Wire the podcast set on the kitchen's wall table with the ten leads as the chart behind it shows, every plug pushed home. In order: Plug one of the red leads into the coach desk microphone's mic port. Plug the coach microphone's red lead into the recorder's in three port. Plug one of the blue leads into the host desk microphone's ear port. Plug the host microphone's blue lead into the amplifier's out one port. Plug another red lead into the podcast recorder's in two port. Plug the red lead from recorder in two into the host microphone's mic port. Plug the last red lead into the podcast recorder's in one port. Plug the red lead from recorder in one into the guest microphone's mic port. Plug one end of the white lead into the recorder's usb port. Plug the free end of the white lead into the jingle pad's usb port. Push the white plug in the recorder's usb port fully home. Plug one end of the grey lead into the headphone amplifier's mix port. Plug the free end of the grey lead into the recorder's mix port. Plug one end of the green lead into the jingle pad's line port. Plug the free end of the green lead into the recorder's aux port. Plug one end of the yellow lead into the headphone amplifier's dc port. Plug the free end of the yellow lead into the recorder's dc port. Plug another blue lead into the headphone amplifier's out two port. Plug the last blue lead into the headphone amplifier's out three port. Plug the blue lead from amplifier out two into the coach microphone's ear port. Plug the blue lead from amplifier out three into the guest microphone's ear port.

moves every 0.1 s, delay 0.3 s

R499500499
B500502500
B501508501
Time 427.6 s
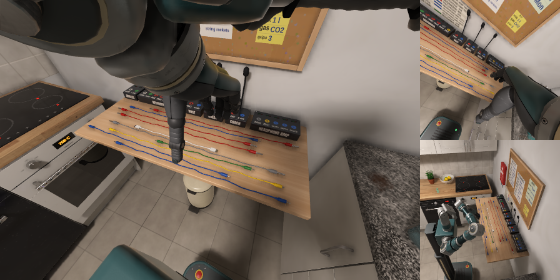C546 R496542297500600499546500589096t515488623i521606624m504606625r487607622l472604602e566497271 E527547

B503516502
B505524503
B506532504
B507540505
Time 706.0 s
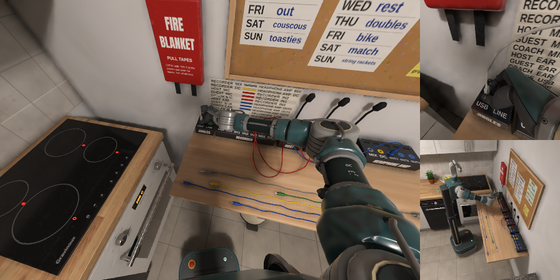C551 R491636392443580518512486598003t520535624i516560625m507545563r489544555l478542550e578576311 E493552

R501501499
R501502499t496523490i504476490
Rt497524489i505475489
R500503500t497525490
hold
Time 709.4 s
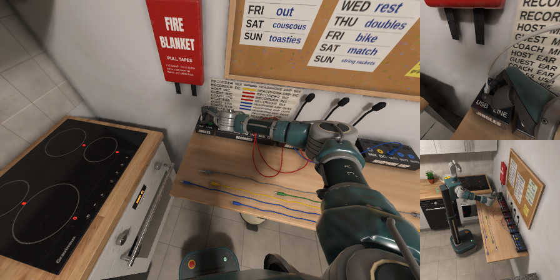C551 R491638392443580518512486598001t521536624i516560625m507545563r489544555l478542550e578577311 E493552

R501506498
R501507498
R501508498
R501508498t495528487i506469485
hold
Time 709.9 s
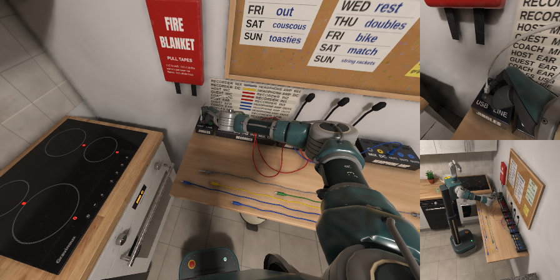C551 R491638392443580518512486598001t521536624i516560626m507545563r489544555l478542550e578578311 E493552

hold
R501504498
R501501499
Re500494502
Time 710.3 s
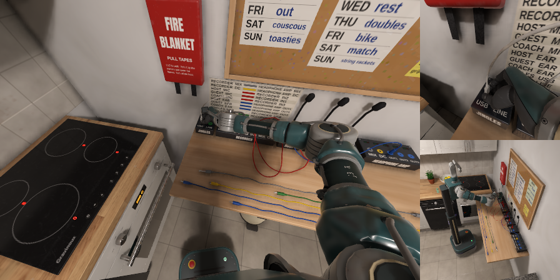C551 R491638392442580519512485598001t521537624i516560626m507545563r489544555l478542550e578578311 E493552

R501501499500500499500t495528487
hold
hold
Rt497522491i504476490
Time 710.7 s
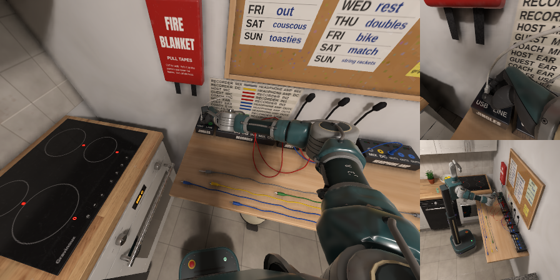C551 R491637392443580518512486598002t520536624i516560626m507545563r489544555l478542550e578576311 E493552

Rt498508498i501491498
Rt500499500i499500500
Ri497501500
Rt499499499i499502499
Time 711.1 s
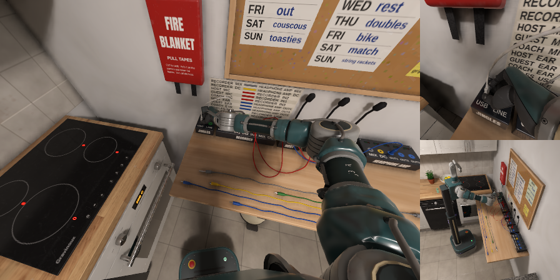C551 R492637392443580518512486598003t521535624i519561626m507545563r489544555l478542550e578576311 E493552

Rt498498499i499502499
Rt498496500i499504499
Rt497496500i499503500
R499500498
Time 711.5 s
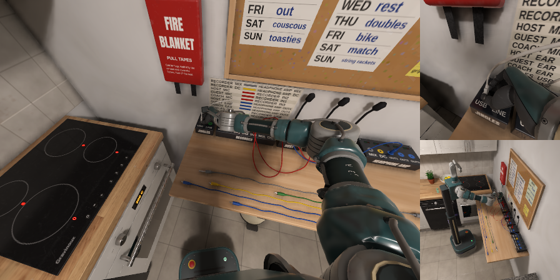C551 R492638392443580518512486598005t522534624i516562626m507545563r489544555l478542550e578576311 E493552

Rt496496501
Rt496496501
hold
R498499498t495496501
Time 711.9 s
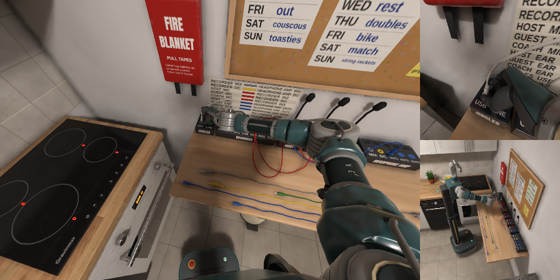C551 R492638392443580518512486598008t522532623i515566625m507545563r489544555l478542550e578576310 E493552

R498498499497502501500t495495501
R497496499495504502500
R497494499494505503500
R497493499494505503500
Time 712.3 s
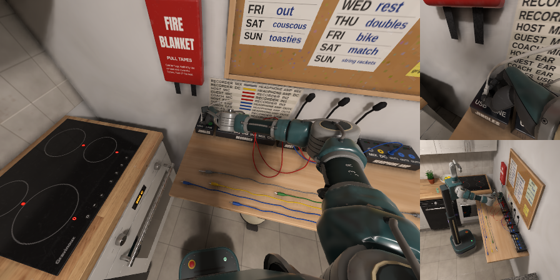C551 R492637392443580518513487598010t520531623i515566625m507545563r489544555l478542550e578575311 E493552

R497493500494504503500t500501500m500500502r500499502l500499501
R497494500494504503500i500499500m500498507r501497504l501498505
Rt499502500m500499504r500498506l501497505
R499498499m500499507r500499504l501498505
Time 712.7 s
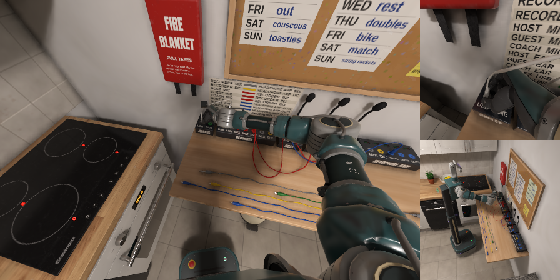C551 R491635392441579515520497598013t517527624i515566625m507545563r489543556l478542551e577573312 E493552

Rt498500500m500501504r500500502l500499502
Rr500500502l500500502
Rm500500502r500500502l500500502
Rm499500502r500500502
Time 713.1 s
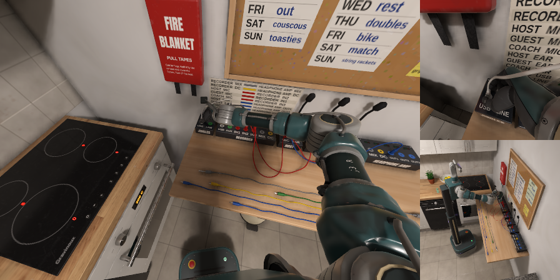C551 R491634392440579514522500598010t516529624i515565626m507544571r490541561l479539556e576572312 E493552

Rr500500502l500500502
Rm500500502r500500502
Rt500502500i500497500r500499502l501500501
Rt500504500i501495500
Ri501494500
Rt500503500i501494500
Rt500501500i500498500
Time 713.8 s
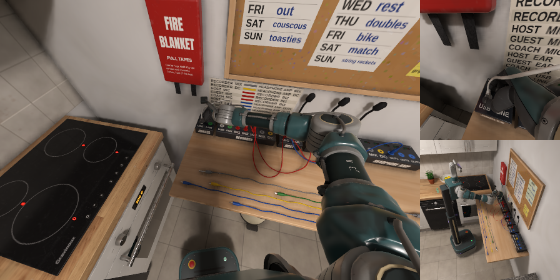C551 R491634392440579514522500598009t515529624i515564626m507544574r490540565l479539559e576572312 E493552

Rt500504499i500495498m500500499
Rt501510497i502490496m500500497r500500497l500500498
Rt501514496i502486495
Rm500500497r500500497l501500497
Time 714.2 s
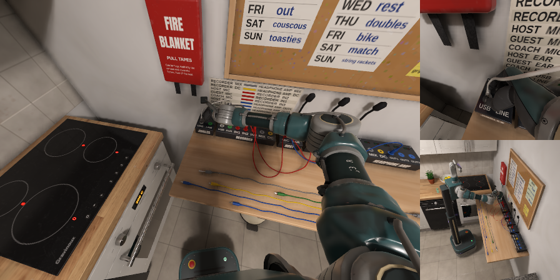C551 R491634392440579514522500598006t515531624i516560626m507544574r490540566l479539559e576572312 E493552

Rt501514496m500500497r500500497
Rm500500497l501501498
Rm500500497r500500497l500500498
hold
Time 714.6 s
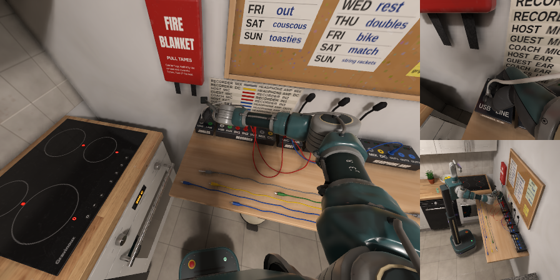C551 R491634392440579514522500598004t515532624i516558625m507544570r490540562l479539556e576572312 E493552

Rt502517494i503484494m500500497r500501497l500500498
R499502498t503526489i505475488m500500497l500501498
R499504498t503529487i505472486r500501498l500501498
R499506498t503529487i505471486m500500497r500501498l500501498
R499508498
R499510498m500501498l500501499
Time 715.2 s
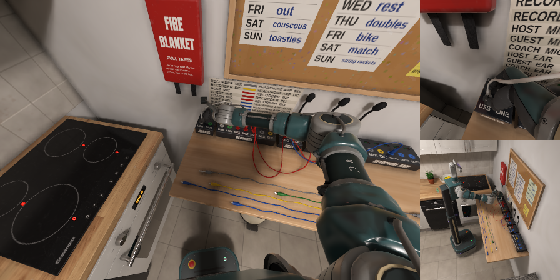C551 R491635392440579514522500598003t516534624i516558625m507544566r490541558l479540553e576572312 E493552

R499511498r499501499l500501499
hold
hold
R500506497
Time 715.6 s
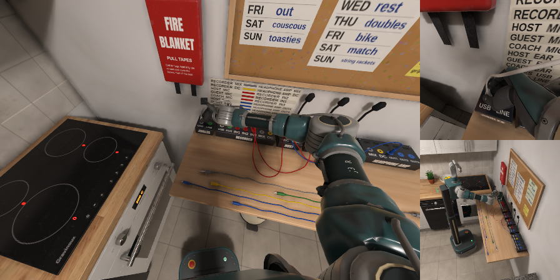C551 R490635393439578514522499598002t517534623i517559625m507544563r490541557l478541551e576573313 E493552

R500504498
R500503498
Rt500527488i505470485r500501500
hold
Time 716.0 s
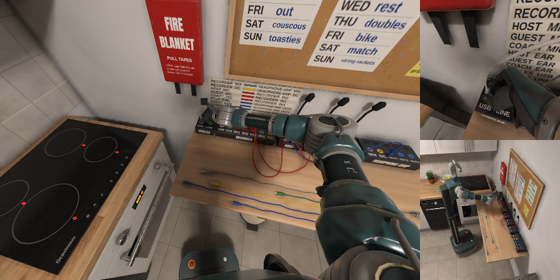C551 R490635393439578514522499598002t518535623i517559626m507545563r490542556l478542551e576573313 E493552

hold
hold
R500505497
R501506497
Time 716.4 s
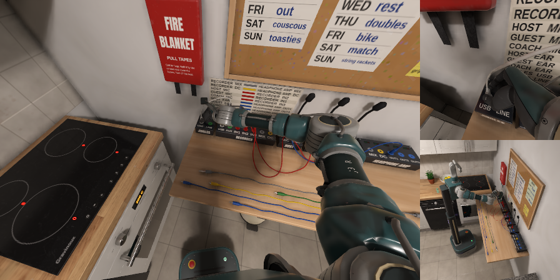C551 R490635393440578514522500598002t517535623i516559625m507545563r490543556l478542551e576573312 E493552

R502507497
R502508497
R501510497
R501511497t499527488
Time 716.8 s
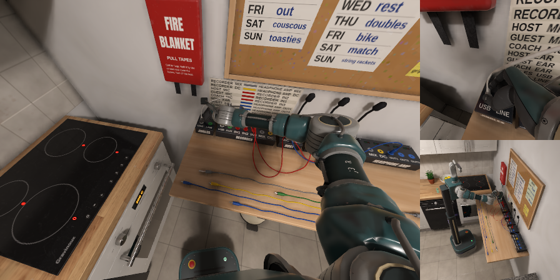C551 R491635392439578514522499598002t517535623i516559625m507545563r490543556l478542551e576573312 E493552

R501511496
hold
hold
R501508497
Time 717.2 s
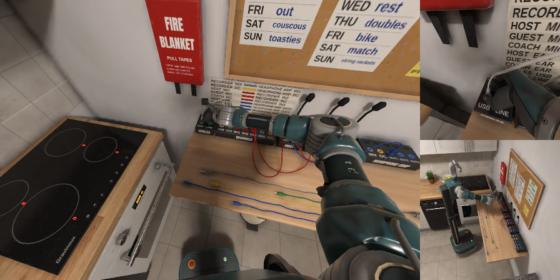C551 R491636393439578514522499598002t517535623i516559625m507545563r490543556l478542551e576574312 E493552

hold
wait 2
R500508497
hold
R499509498
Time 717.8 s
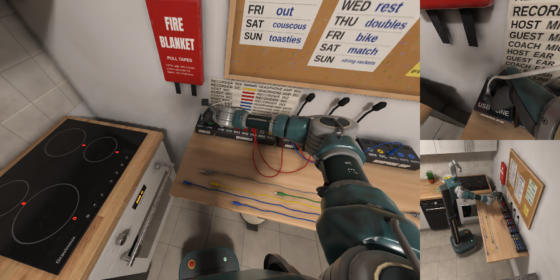C551 R491636392439578514522499598002t517535623i516559625m507545563r490543556l478542551e577574312 E493552

hold
hold
R500509497t498527488i506469484
hold
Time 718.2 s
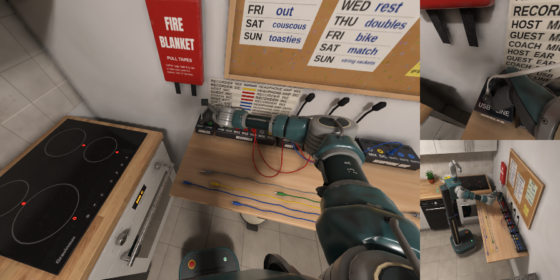C551 R491636393439578514522499598003t517535623i516559625m507545563r490543556l478542551e576574313 E493552

hold
R500504497
R499500498
R499500498
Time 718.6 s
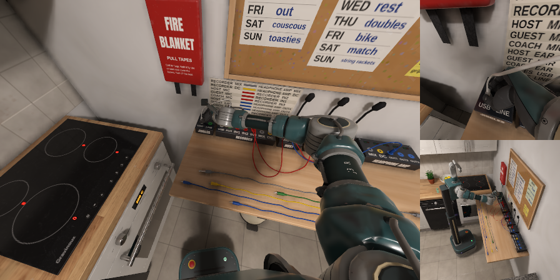C551 R490636393439578514522499598003t517534623i516558625m507545563r490543556l478542551e576574313 E493552

hold
hold
hold
Rt500521492i504476490
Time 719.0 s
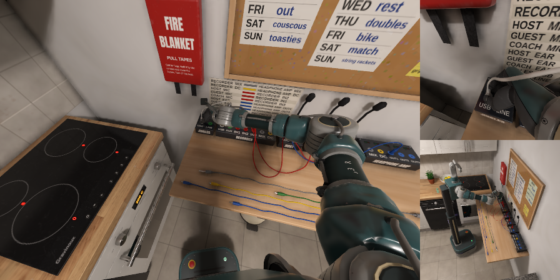C551 R490636392440579514522500598003t515534623i516558625m507545563r490543556l478542551e576574312 E493552

Rt500507498i501492497
Rt500499500i500501500
Rt500499500
Rt500498500i500501500
Rt500498500i500502500
Rt500497500i500503500
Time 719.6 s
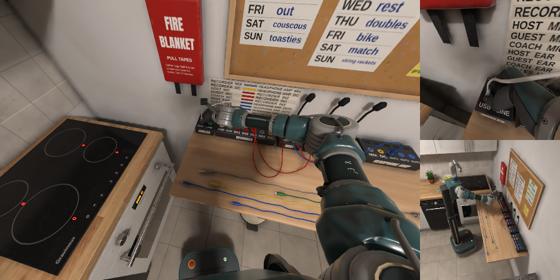C551 R490636392440579514522500598006t515532624i516561626m507545563r490543556l478542551e576574312 E493552

hold
Rt500499500m500500502r500499501l500499501
Rm500501504r500500503
R500498499i499501500m500500505r500499504l501498505
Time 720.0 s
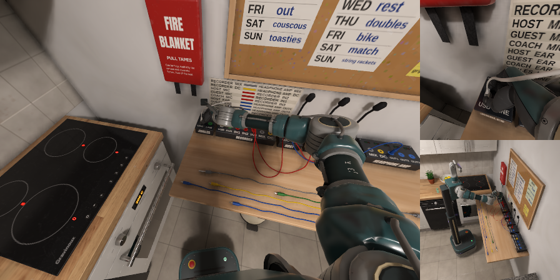C551 R491636392440579513522500598010t515530624i516563626m507545563r490543556l478542551e576574312 E493552

R501496498m499498508r500498507l501499503
R503494497t500499501m499498506l501499506e504492500
R505492496m500500503r500499504e506492499
R507490494m500500502r500500502l500499504
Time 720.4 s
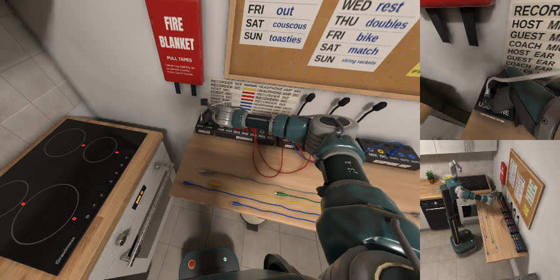C551 R491636391440579513522500598010t515529624i515565626m507545568r490541560l478540555e577573312 E493552

R505490488m500500502r500500502l500500502
R503490482
R498491474
R496492470500500499500m500500501
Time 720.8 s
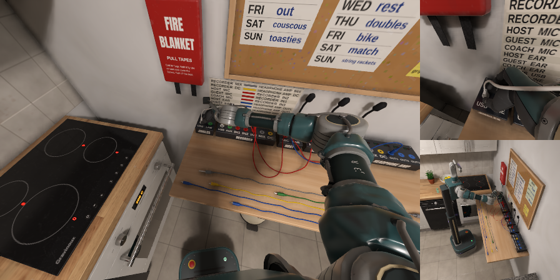C551 R494632389440579514522500598011t515528625i515565626m506543573r490540565l478539559e581571310 E493552

R495493471502498497500e509498495
R497493475504495494500e508492497
R499492481506492491500e507490498
R501492485507490488500
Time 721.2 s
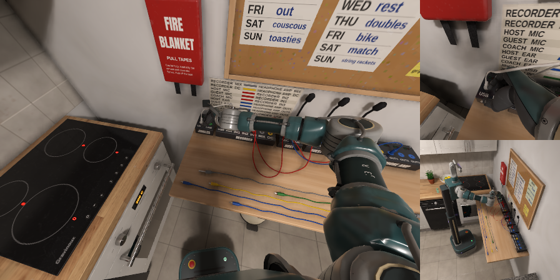C551 R493629379441580514521499598011t515528625i515565626m506543574r490540566l478539559e585571308 E493552

R501493488508488487500
R501493488508488486500
R502493488508488486500
R502493488509488486500
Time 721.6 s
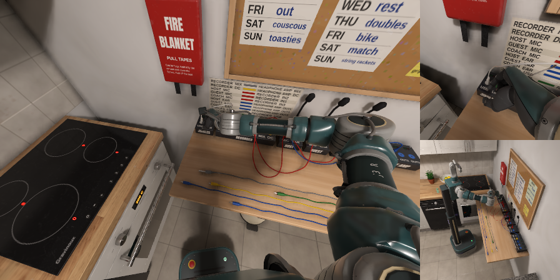C551 R493627373450585515510489599011t515528625i515565626m506543574r490540566l478539559e587568307 E493552

R502493488509488487500
R501493488509488487500e503486500
R503494489508489486500
R505496491508489486500
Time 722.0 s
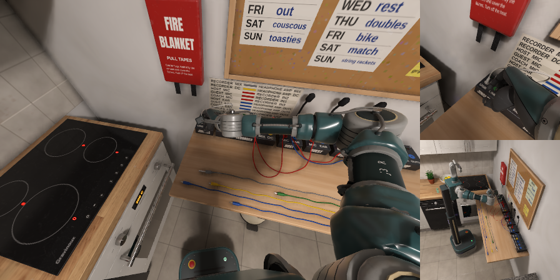C551 R495624369465592518489477597011t515528625i515565626m506543574r490540566l478539559e589563307 E493552

R507498492508489486500
R508499494509488486500
R509499495509488486500
R509500496508488487500
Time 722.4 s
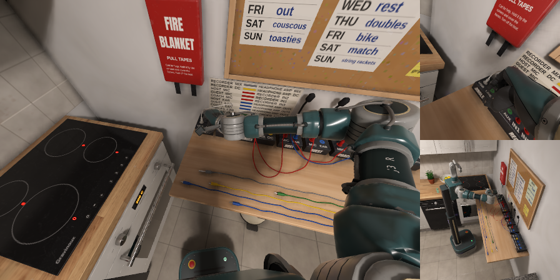C551 R498623365481595525467469589011t515528625i515565626m506543574r490540566l478539559e591557306 E493552

R508501498508488487500
R508503500508488486500
R506504503509489486500e500491501
R505505505509489486500
